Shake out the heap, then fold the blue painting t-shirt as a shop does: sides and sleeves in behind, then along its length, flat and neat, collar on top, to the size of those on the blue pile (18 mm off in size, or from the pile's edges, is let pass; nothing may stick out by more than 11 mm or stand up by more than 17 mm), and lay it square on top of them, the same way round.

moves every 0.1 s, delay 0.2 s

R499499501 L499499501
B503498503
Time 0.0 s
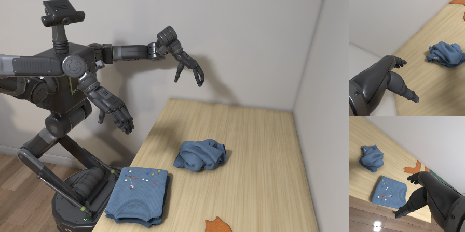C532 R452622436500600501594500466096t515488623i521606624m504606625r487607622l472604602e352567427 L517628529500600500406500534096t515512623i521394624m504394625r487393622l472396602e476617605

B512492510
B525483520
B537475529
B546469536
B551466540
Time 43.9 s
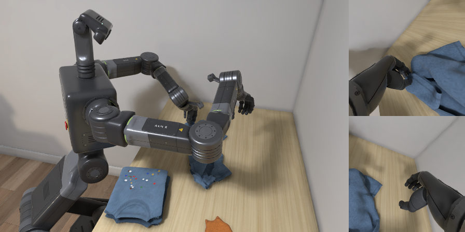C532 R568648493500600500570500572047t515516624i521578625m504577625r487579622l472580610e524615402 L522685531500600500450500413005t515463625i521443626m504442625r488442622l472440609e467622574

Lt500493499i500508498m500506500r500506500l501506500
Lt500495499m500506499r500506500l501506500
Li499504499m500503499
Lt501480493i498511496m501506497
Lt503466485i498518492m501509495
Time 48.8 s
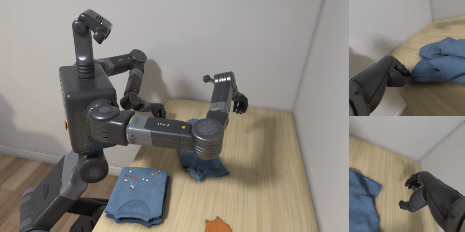C532 R564654504501600500569499573047t515516624i521578625m504577625r487579622l472580610e526618409 L486687537537593498435524428000t515460626i521448626m506449626r488453622l473451609e448626594

R487521525501499499500e503507519
R487522524
R487522523501499499500
R486523521
R486524519501499499500
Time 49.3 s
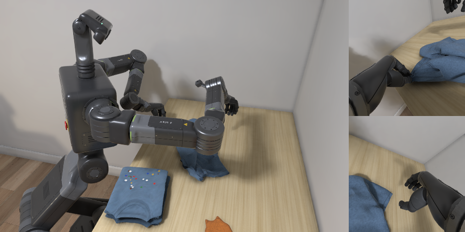C532 R557666518502600502568498574047t515516624i521578625m504577625r487579622l472580610e527623421 L486687537537593498435524428000t515460626i521448626m506449626r488453622l473451609e448626594

R486525518
R486527517
R486527515
R487527513
R489524511e497511511
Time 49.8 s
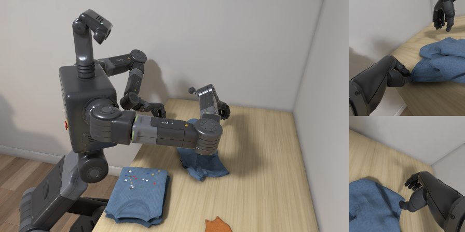C532 R551678527502600502567497574047t515516624i521578625m504577625r487579622l472580610e527629427 L486687537537593498435524428000t515460626i521448626m506449626r488453622l473451609e448626594

R491520508
R493514505
R496508502
hold
hold
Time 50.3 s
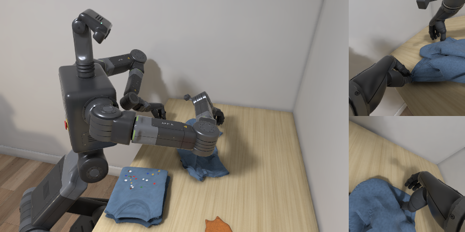C532 R546689531502600502567497574047t515516624i521578625m504577625r487579622l472580610e526635432 L485687538537593498435524428000t515460626i521448626m506449626r488453622l473451609e448626594

R499498499
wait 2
R499499500
R499501500
R499502500
R499502499
R499502499
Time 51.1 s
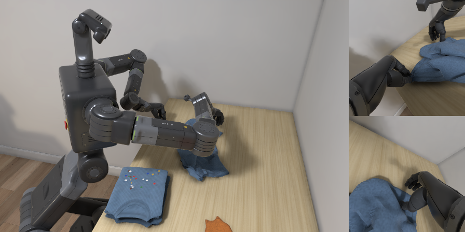C532 R546690531503600503567496574047t515516624i521578625m504577625r487579622l472580610e526636432 L486687538537593498435524428000t515460626i521448626m506449626r488453622l473451609e448626594

R500502499
R500502500
R499502500
R499502500
R499502499
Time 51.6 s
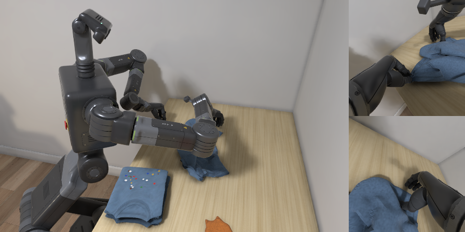C532 R546691531502600503567496574047t515516624i521578625m504577625r487579622l472580610e525637432 L486687538537593498435524428000t515460626i521448626m506449626r488453622l473451609e448626594

R499503499
hold
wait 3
Rt500505500i500496500m500495500r500494500l500497500
hold
Ri500496500m500495500r500494500l500497500
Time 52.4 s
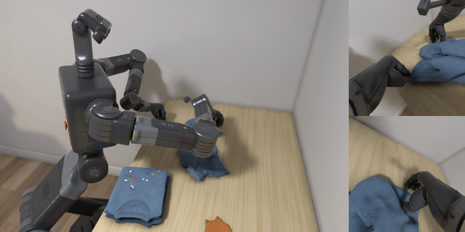C532 R546692531502600502567497574047t515516624i521578625m504577625r487578622l472580610e525637433 L485687538537593498435524428000t515460626i521448626m506449626r488453622l473451609e448626594

Rt501505500i500496500m500495500r500494500l500497500
Ri500496500m500495500r500494500l500497500
Rt501505500i500496500m500495500r500494500l500497500
Rt500505500i500496500m500495500r500494499l500496500
R500502499t500505500m500495500r500494500l500496500
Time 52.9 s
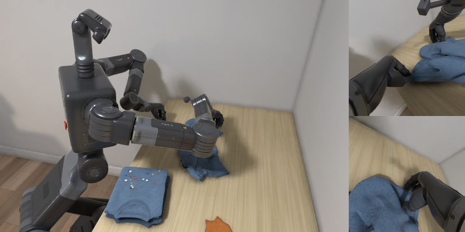C532 R546692531502600502567497574034t515519624i521570625m504568625r487567622l472574610e525637433 L485687537537593498435524428000t515460626i521448626m506449626r488453622l473451609e448626594

Rt500506500i500496500m500495500r500494500l500496500
Rt500506500m500495500r500495500l500495500
Rt501506500i500496501m500495500r500494500l500495500
Rt501506500i500496501m500495500r500494500l500494500
Rt500507500i500495500m500495500r500494500l500494500
